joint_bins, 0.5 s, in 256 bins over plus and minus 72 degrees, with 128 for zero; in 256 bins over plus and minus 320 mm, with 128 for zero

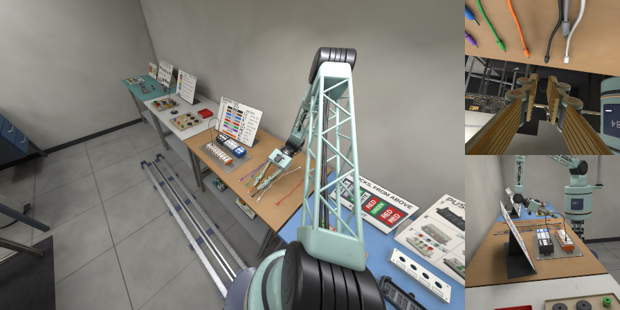R joints 36 64 106 31 69 5, 517 -157 76, -30 82 -49, -94 -35 -1, 18. Torso joints 227. Base. Head -20 44. Camera 58 182 861, 67 -25 -70, -34 -94 0

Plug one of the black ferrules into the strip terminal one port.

128 129 128 128 127 127 27 128 128 128 128 128 128
